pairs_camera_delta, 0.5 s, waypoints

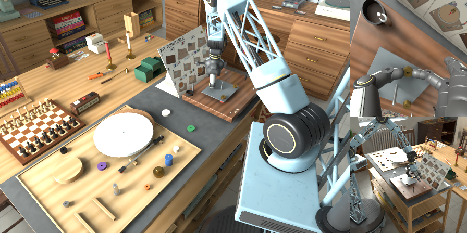R 214 -186 1414, 3 71 71, 17 -70 69, 17, tips 0 -22 157, 30 97 175, 0 18 159, -30 106 172. Base. Camera 1709, -1 -74 -67

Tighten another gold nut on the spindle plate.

position x=+2 y=+3 z=+1 rotation rx=+0.3 ry=+16.3 rz=+14.9 grip=-15 thumb thumb_x=+0 thumb_y=+12 thumb_z=-7 index index_x=+0 index_y=-2 index_z=+1 middle middle_x=+0 middle_y=-21 middle_z=-12 ring ring_x=+0 ring_y=+2 ring_z=-1
